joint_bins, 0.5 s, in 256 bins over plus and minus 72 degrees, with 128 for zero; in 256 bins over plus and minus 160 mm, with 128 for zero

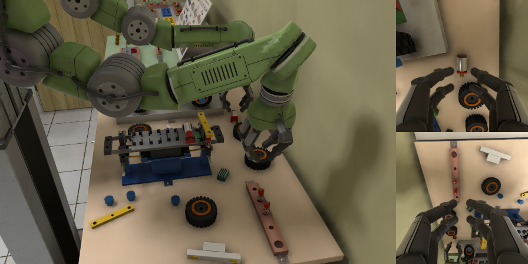R joints 15 -4 61 54 73 -150 -129, 515 -269 212, 0 18 -98, -100 -1 0, 16, tips 18 -16 147, 18 16 147, -18 16 147, -18 -15 147. L joints -5 14 34 41 35 -108 -152, 577 156 69, 0 0 -100, 98 -20 0, 30, tips 18 23 146, 18 -23 146, -18 -23 146, -18 23 146. Torso joints 824. Base. Camera 281 -809 670, 14 80 -58, 99 -17 0

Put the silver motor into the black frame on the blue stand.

128 128 126 129 127 130 127 32 128 128 128 128 128 128 128 128 128 128 128 128 129 133 120 120 121 143 122 62 128 128 128 128 128 128 128 128 128 128 128 128 132 128 128 128
